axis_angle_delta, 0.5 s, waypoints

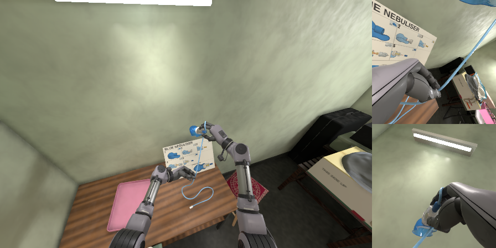R 763 -32 542, 54 67 -51, 44 30 85, 27, tips 14 29 124, 23 71 125, 5 71 126, -12 43 56, -28 40 51. L 636 1 288, -18 -97 -18, -94 11 34, 1, tips 15 -36 126, 21 -52 126, 5 -51 127, -11 -47 121, -28 -48 109. Base. Head 6 40. Camera 245 9 1028, 76 8 -64, 10 -99 0

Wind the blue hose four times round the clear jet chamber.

right position: 3.3 -4.1 -4.0; rotation: -0.98 -0.01 -0.22 27.8; gripper: 1.3; thumb: 0.7 4.4 -2.3; index: -0.2 -2.4 -0.8; middle: 0.0 -2.5 -1.1; ring: 0.0 0.0 0.0; little: 0.0 0.0 0.0
left position: 0.6 -0.3 -0.3; rotation: 0.81 -0.37 -0.47 8.8; gripper: 0.0; thumb: 0.2 -2.1 -0.8; index: -0.1 0.9 -0.4; middle: 0.0 0.9 -0.4; ring: 0.0 0.0 0.0; little: 0.0 -0.1 0.0
base: 0.0 0.0 0.0
head: -0.1 0.0
